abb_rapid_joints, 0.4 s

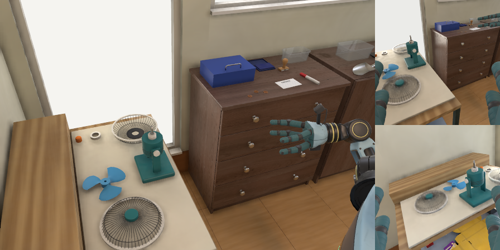R joints -31 10 71 141 111 -74 58, 326 -371 312, 88 45 -11, 42 -88 -23, 112, tips 19 -66 131, 19 66 131, -19 66 131, -19 -66 131. L joints -12 36 30 143 -70 68 -128, 359 158 342, 39 -91 -15, -92 -39 -5, 112, tips 19 66 131, 19 -66 131, -19 -66 131, -19 66 131. Torso joints 681. Base. Camera 236 409 883, 37 -72 -59, -88 -47 2
T_ROB_R: MoveAbsJ [-31.3,10.5,70.7,141.0,111.2,-73.5,57.9], vmax, fine, tool0;
T_ROB_R: g_MoveTo 111.7;
T_ROB_R: Set_thumb [18.6,-65.8,131.2];
T_ROB_R: Set_index [18.6,65.7,131.2];
T_ROB_R: Set_middle [-18.6,65.7,131.2];
T_ROB_R: Set_ring [-18.6,-65.7,131.2];
T_ROB_L: MoveAbsJ [-12.5,36.0,29.9,143.3,-70.5,68.3,-128.0], vmax, fine, tool0;
T_ROB_L: g_MoveTo 111.7;
T_ROB_L: Set_thumb [18.6,66.1,131.0];
T_ROB_L: Set_index [18.6,-66.2,131.0];
T_ROB_L: Set_middle [-18.6,-66.2,131.0];
T_ROB_L: Set_ring [-18.6,66.2,131.0];
Set_torso [681.2];
Set_base [0.0,0.0,0.0];

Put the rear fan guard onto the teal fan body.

T_ROB_L: MoveAbsJ [-12.4,36.1,29.8,143.3,-70.5,68.2,-128.0], vmax, fine, tool0;
Set_base [4.9,-121.4,8.8];
